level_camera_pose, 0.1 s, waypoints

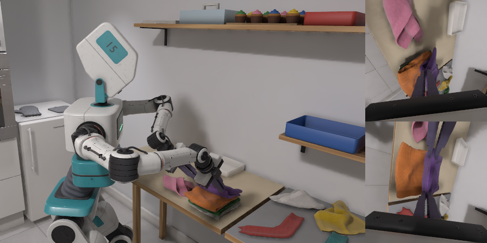R 184 608 1131, 44 77 46, 51 -64 57, 7. L 87 609 1218, 69 71 15, 52 -63 58, 7. Base. Camera 1514, 1 28 96, 100 -4 0
R546652533544577546551436557007 L522652555569571515552437558007 B500500500

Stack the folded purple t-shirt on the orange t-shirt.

R546652533544577546551436558000 L522652555569571515552437558006
